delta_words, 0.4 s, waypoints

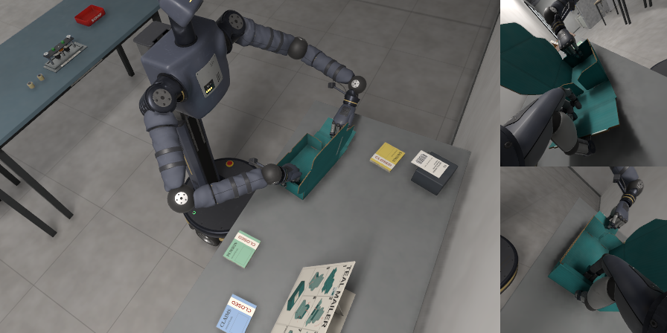R 32 1217 759, 1 100 -2, 64 1 77, 3, tips 14 32 124, 20 50 124, 5 49 123, -10 44 55, -22 41 51. L 258 1224 1001, -8 99 -13, 52 16 84, 27, tips 16 -17 106, 17 -76 107, 6 -43 74, -10 -40 66, -21 -39 60. Base. Camera 1255, -8 82 57, 100 10 0

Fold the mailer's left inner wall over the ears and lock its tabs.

R left 2 down 16 tipaway 1 tipleft 1 close 3t505536484i499487494m500489493r500499502l501499501 L left 30 up 70 near 40 tipnear 4 tipleft 3 close 1t500500500i500500500m500500500r501500500l500500500 B500500499
